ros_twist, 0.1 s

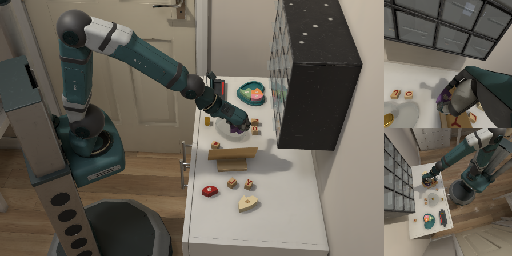R 498 -228 937, 35 19 -92, 52 -85 2, 20, tips 15 22 124, 15 70 126, 7 45 64. Base. Camera -44 -1013 1855, 31 65 -70, 89 -45 -2

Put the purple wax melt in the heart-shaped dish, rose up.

twist: {linear: {x: 0.165, y: 0.207, z: -0.021}, angular: {x: 0.01, y: -0.03, z: 0.46}}
gripper: {position: 0.005}
thumb: {thumb_x: 0.000, thumb_y: 0.000, thumb_z: 0.000}
index: {index_x: 0.000, index_y: 0.000, index_z: 0.000}
middle: {middle_x: 0.000, middle_y: 0.000, middle_z: 0.000}
cmd_vel: {linear: {x: 0.000, y: 0.000}, angular: {z: 0.00}}
